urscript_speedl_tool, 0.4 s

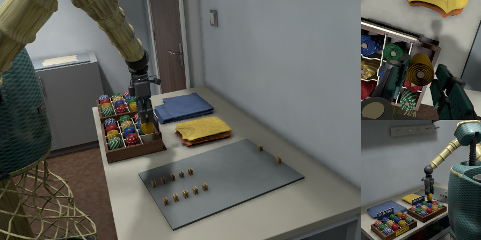R -183 477 1141, 0 100 0, 30 0 -96, 48. Base. Camera 630, -4 41 91, 100 9 0

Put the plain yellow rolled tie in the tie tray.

speedl(in_tool([0.001, -0.001, 0.120, 0.00, 0.00, 0.00]), a=5)
rq_move(157)
set_base([0.000, 0.000, 0.000])
